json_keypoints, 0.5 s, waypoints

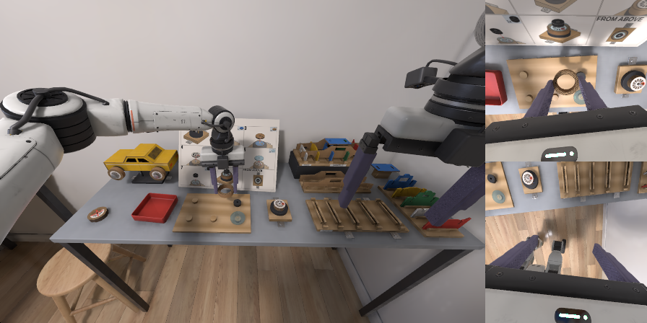R 404 -173 271, 0 0 -100, 0 -100 0, 128. L 544 194 87, 0 0 -100, 34 -94 0, 56. Base. Camera 155 24 500, 79 22 -57, 27 -96 0
{"right": {"points": [404.2, -173.0, 390.9, 404.2, -99.1, 270.9, 404.3, -247.1, 271.0]}, "left": {"points": [543.8, 193.7, 207.2, 557.0, 158.2, 87.1, 530.7, 230.0, 87.4]}, "base": [0.0, 0.0, 0.000]}

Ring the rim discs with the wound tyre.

{"right": {"points": [404.5, -173.3, 390.8, 404.4, -99.3, 270.8, 404.5, -247.3, 270.8]}, "left": {"points": [563.1, 28.3, 207.5, 574.8, -2.9, 87.4, 551.6, 60.5, 87.6]}}
